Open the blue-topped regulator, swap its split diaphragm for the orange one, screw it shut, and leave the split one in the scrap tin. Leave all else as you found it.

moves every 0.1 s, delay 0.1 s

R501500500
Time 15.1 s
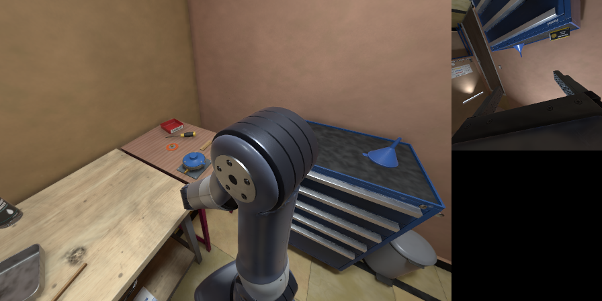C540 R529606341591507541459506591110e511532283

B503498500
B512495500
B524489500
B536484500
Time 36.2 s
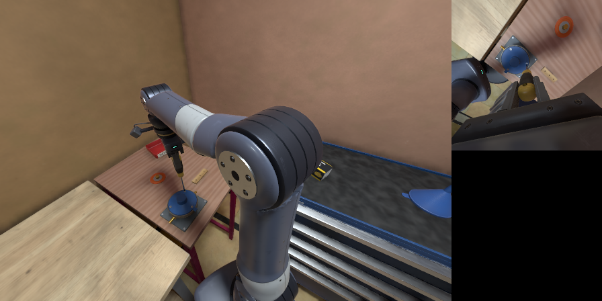C540 R455600349500600501440499580030e512531285

R501503500499440499500
R501503500500445499500
R501503499500465500500
hold
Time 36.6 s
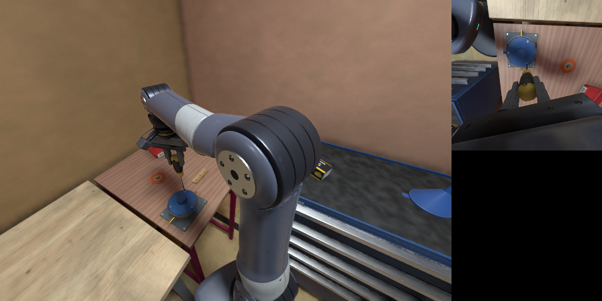C540 R455600349500600500400500509030e512531285

R501503500
hold
R501502500
R501498500
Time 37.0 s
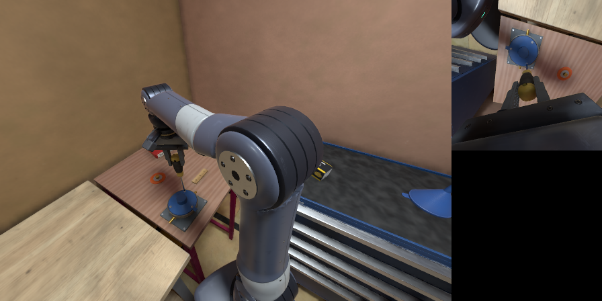C540 R455600349500600500400500498030e512531285

R501494500500504500500
R500494499500524500500
R500497499500546500500
R500499500500557501500
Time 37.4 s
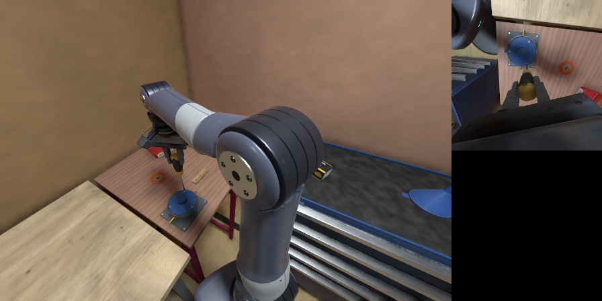C540 R455598349500600500403500522030e512531285

R501500500500558501500
R501500500500559501500
R501499500500558501500
R500499500500559501500
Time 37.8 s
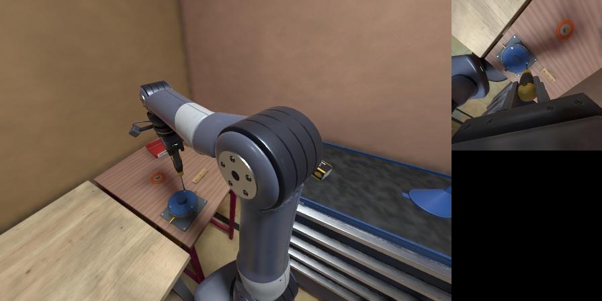C540 R455598349500600500455500589030e512531285

R500500500500558501500
R501500500500558501500
R501499500500559501500
R501499500500558501500
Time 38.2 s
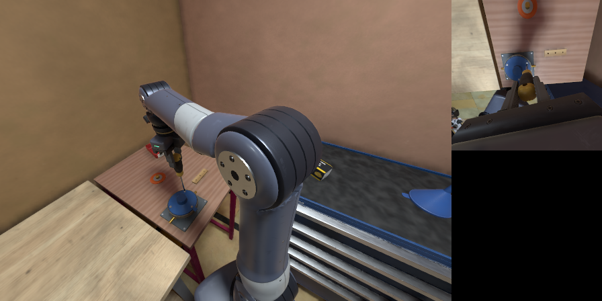C540 R455598349500600500539499592030e512531285

R501500501500559501500
R501500501500558501500
R501499500500559501500
R502499500500560501500
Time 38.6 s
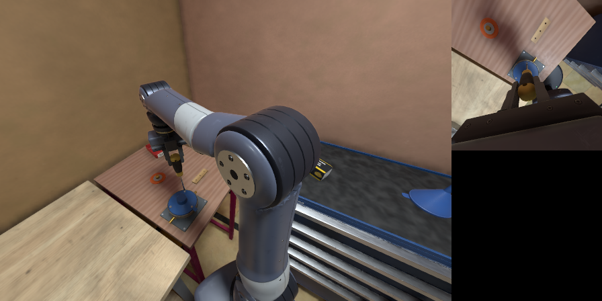C540 R455598349501600500596499529030e512531285

R502499500500559501500
R501500500500558501500
R501500499500559501500
R501500499500559501500
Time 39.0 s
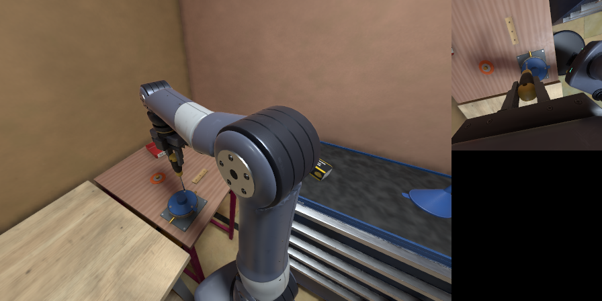C540 R455598349501600500583499444030e512531285

R502499500500559501500
R501499500500558501500
R501500499500554501500
R501504499500535501500
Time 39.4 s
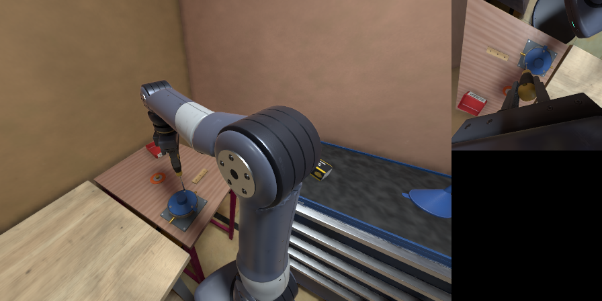C540 R456598349500600500510500401030e512531285

R501507500500509500500
R501505500501477499500
R500502500500454499500
R501502500500443499500
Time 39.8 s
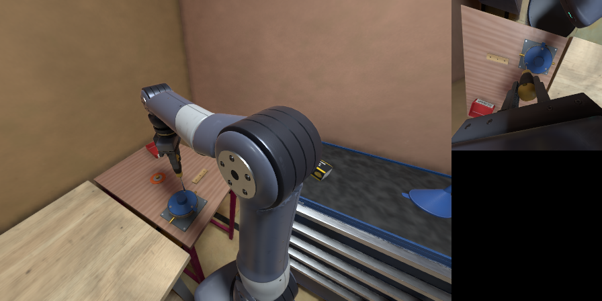C540 R456600349500600500514500401030e512531285

R501502500499440499500
R500502500499441499500
R500502500499440499500
R500502500500440499500
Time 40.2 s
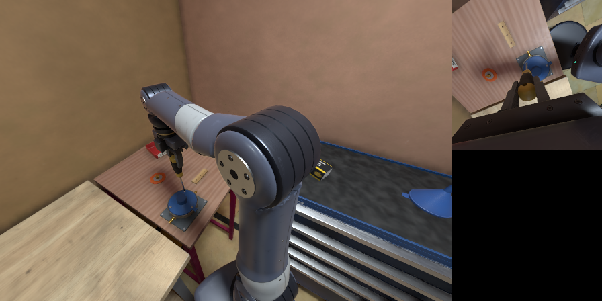C540 R455600349501600500585500447030e512531285

R500502500500440500500
R500502500499439500500
R500502499499440499500
R500502499500440499500
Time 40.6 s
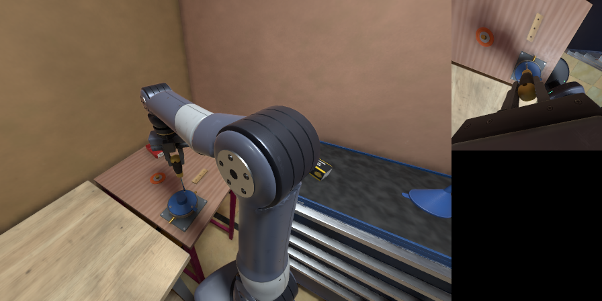C540 R455600349500600500595500531030e512531286

R501502499500439500500
R501502499499440500500
R500502499499441499500
R500502499500440499500
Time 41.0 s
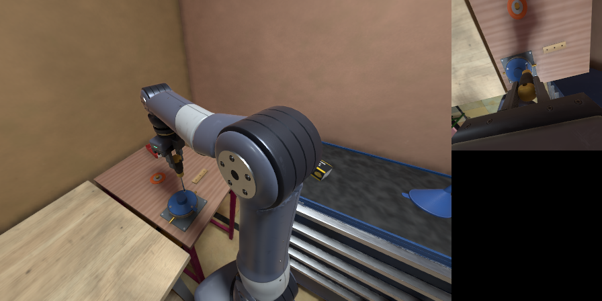C540 R455600349500600501536500593030e512531285

R501502499499440499500
R501502499499440499500
R501502499499439499500
R502502499500440499500
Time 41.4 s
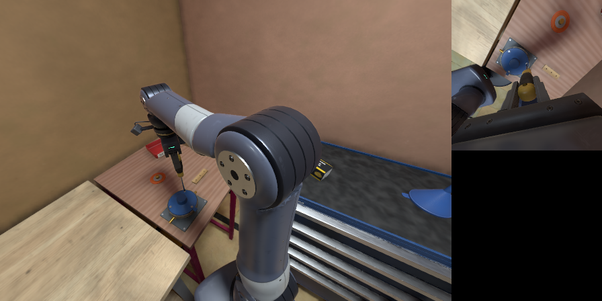C540 R455600349500600500451500587030e512531285

R502502499499440499500
R502502500499440499500
R501502500499444499500
R501502499500464499500
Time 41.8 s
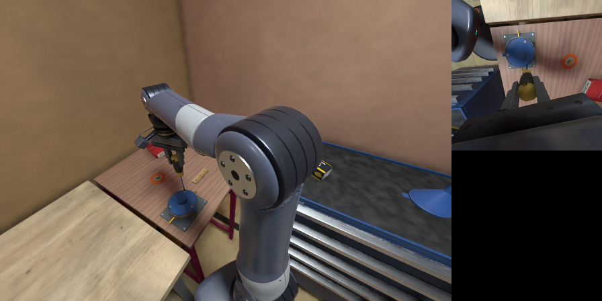C540 R455600349500600500402500518030e512531285

R501502499500487500500
hold
R501502500499499500500
hold
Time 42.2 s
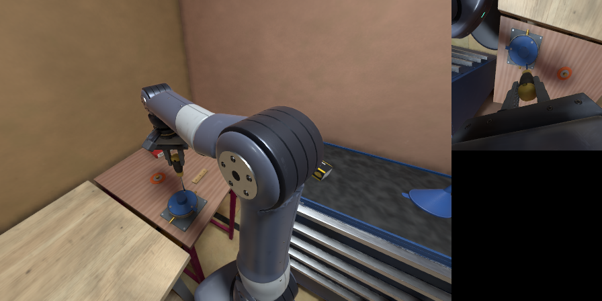C540 R455600349500600500400500498030e512531285

R501501500
R501498499
R501494499500503500500
R501494499500524500500
R500497500499546501500
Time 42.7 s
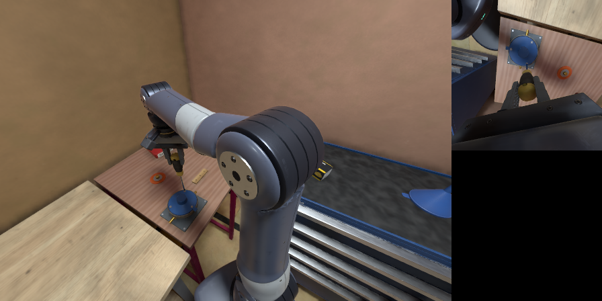C540 R456598349500600500400500504030e512531285

R500499500499556501500
R501499500500558500500
R501500500500559500500
R500500500500558501500
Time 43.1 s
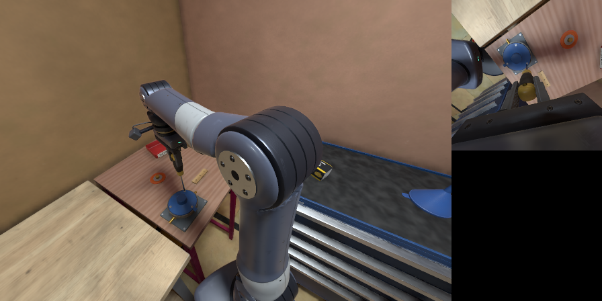C540 R455598349500600500436500576030e512531285

R500499500500559501500
R501499500500559501500
R501500500500559501500
R501500500500558501500
